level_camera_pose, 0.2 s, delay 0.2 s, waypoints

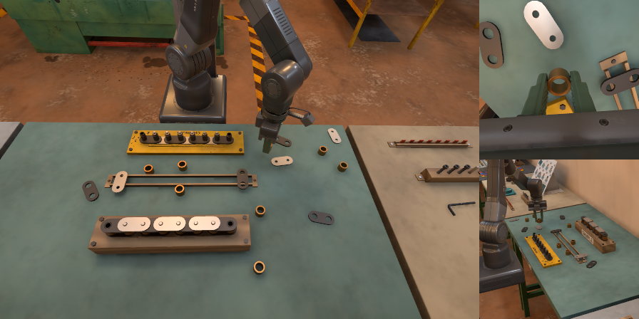R 112 548 466, 1 100 -1, -33 0 -94, 26. Base. Camera 626, 4 80 60, 100 -5 0
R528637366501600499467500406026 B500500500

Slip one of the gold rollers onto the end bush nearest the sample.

R508632379500600500492500400000
